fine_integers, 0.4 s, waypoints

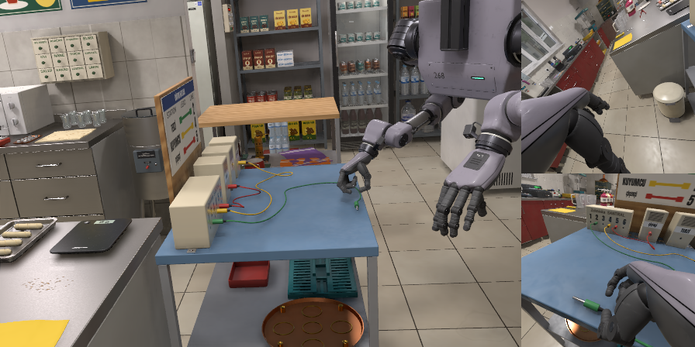R 212 -277 31, 21 42 -88, 84 -54 -6, 11, tips 16 28 108, 22 65 110, 5 44 74, -11 40 66, -27 38 60. L 412 289 186, 0 0 -100, -100 0 0, 96, tips 15 12 123, 26 -105 124, 5 -106 125, -16 -106 122, -40 -102 103. Base. Camera 1168 897 596, -45 -84 -30, -87 49 -9
21171,-27661,3141,-24660,-13233,-5739,1090,1554,2827,10827,2249,6474,10975,500,4361,7396,-1130,3996,6556,-2705,3766,5952,41242,28939,18602,22200,-22211,-5,9600,1502,1197,12309,2592,-10542,12444,500,-10619,12530,-1612,-10632,12169,-3972,-10202,10318,0,0,0

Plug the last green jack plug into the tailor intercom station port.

22513,-25857,752,-25083,-12612,-5879,1060,1485,2852,10839,2274,6476,10972,500,4349,7340,-1159,3990,6503,-2711,3765,5900,41240,28945,18605,22200,-22215,-15,9600,1502,1196,12309,2592,-10540,12444,500,-10617,12530,-1611,-10632,12169,-3972,-10201,10319,10,-6,-1
